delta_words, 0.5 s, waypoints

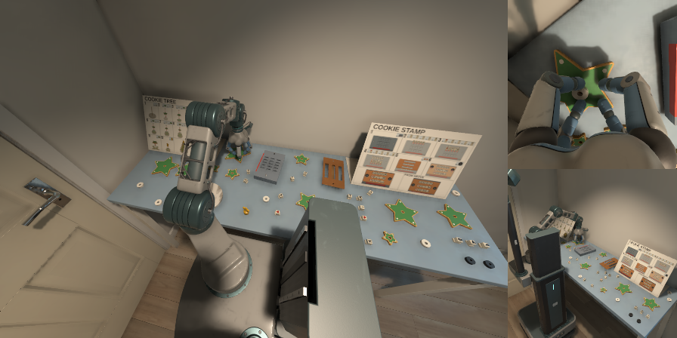R -80 677 693, 1 100 0, 5 0 -100, 39, tips 0 -30 157, 28 0 156, 0 27 156, -30 0 156. Base. Head -78 50. Camera 703, 0 77 64, 100 0 0

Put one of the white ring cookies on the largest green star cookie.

R right 0 tipaway 0 open 17t500493501i509500502m500509502r492500501 B500500500 E502500
